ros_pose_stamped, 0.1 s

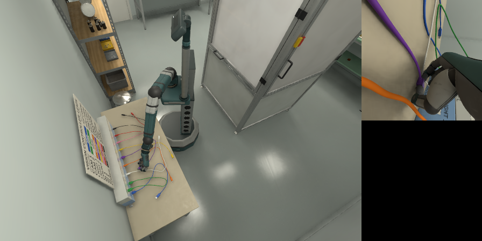R 296 720 4, 66 36 -66, -48 88 0, 4, tips 18 33 106, 19 60 108, 6 43 69. Base. Camera -5 1105 1283, -2 -54 -84, -100 2 1
pose: {position: {x: 0.2959, y: 0.7198, z: 0.0040}, orientation: {x: -0.224, y: 0.882, z: 0.104, w: 0.402}}
gripper: {position: 0.0036}
thumb: {thumb_x: 0.0181, thumb_y: 0.0330, thumb_z: 0.1058}
index: {index_x: 0.0187, index_y: 0.0597, index_z: 0.1082}
middle: {middle_x: 0.0065, middle_y: 0.0434, middle_z: 0.0689}
base: {forward: 0.0000, left: 0.0000, turn_left: 0.000}

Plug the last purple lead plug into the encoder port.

pose: {position: {x: 0.2960, y: 0.7196, z: 0.0029}, orientation: {x: -0.224, y: 0.882, z: 0.103, w: 0.402}}
gripper: {position: 0.0000}
thumb: {thumb_x: 0.0180, thumb_y: 0.0408, thumb_z: 0.1027}
index: {index_x: 0.0199, index_y: 0.0502, index_z: 0.1033}
middle: {middle_x: 0.0065, middle_y: 0.0434, middle_z: 0.0668}
base: {forward: 0.0002, left: 0.0000, turn_left: 0.000}
